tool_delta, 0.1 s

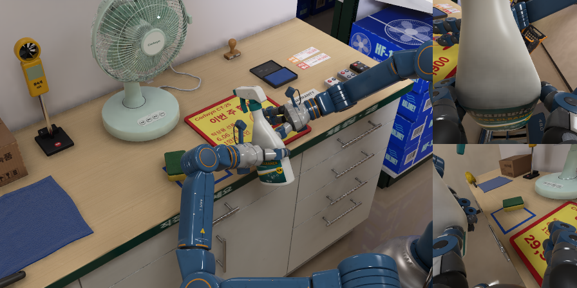R 136 946 1143, -92 33 -20, -12 26 96, 115, tips 0 -69 116, 15 69 118, -15 68 117. L 123 923 1014, 79 34 51, 61 -50 -61, 96, tips 0 52 116, 15 -66 117, -15 -66 117. Camera 1995, -1 66 75, 100 1 0

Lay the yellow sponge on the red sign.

R503504559490493491499t500499499i500500500m500500500 L508475448516506510485t500479498i501517504m502524503
